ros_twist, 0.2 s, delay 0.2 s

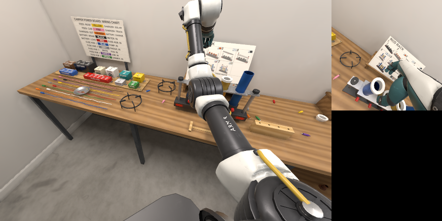R 605 -518 407, 0 0 -100, 70 -71 0, 73, tips 15 3 124, 24 90 125, 6 91 125, -10 41 66, -21 39 59. Base. Head -28 42. Camera 85 -43 649, 63 -35 -70, -47 -88 2

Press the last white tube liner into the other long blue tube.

twist: {linear: {x: -0.003, y: -0.001, z: -0.003}, angular: {x: 0.00, y: 0.00, z: 0.00}}
gripper: {position: 0.072}
thumb: {thumb_x: 0.000, thumb_y: 0.000, thumb_z: 0.000}
index: {index_x: 0.000, index_y: 0.000, index_z: 0.000}
middle: {middle_x: 0.000, middle_y: 0.000, middle_z: 0.000}
ring: {ring_x: 0.000, ring_y: 0.000, ring_z: 0.000}
little: {little_x: 0.000, little_y: 0.000, little_z: 0.000}
cmd_vel: {linear: {x: -0.013, y: -0.061}, angular: {z: -0.03}}
head: {pan: 0.00, tilt: 0.00}
